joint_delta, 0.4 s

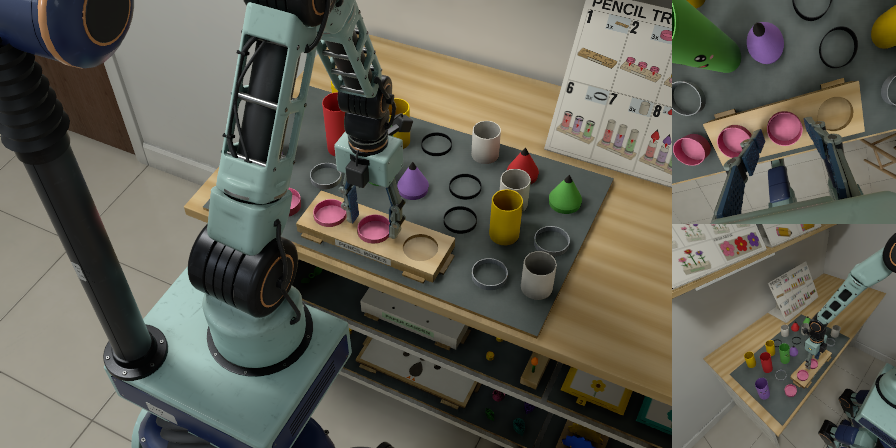R joints 2 25 5 131 -5 24 7, 384 16 60, 0 0 -100, 0 -100 0, 71. Torso joints 339. Base. Camera -486 -511 1189, 55 38 -74, 50 -86 -8

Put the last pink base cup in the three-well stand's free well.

R399468472486534546685504
